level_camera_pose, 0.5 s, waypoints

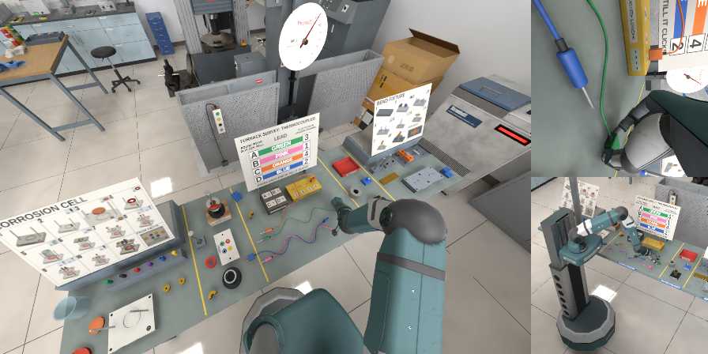R 397 835 397, 61 75 25, -38 0 92, 11, tips 15 28 125, 15 65 126, 6 43 74. Base. Head 65 55. Camera 848, 0 82 57, 100 0 0
R599709349561575525462500592011t500500500i500500500m500500500 B500500500 E500500

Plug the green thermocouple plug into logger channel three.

R599700349561576525462500592000t501507498i501492498m500500497 E498500
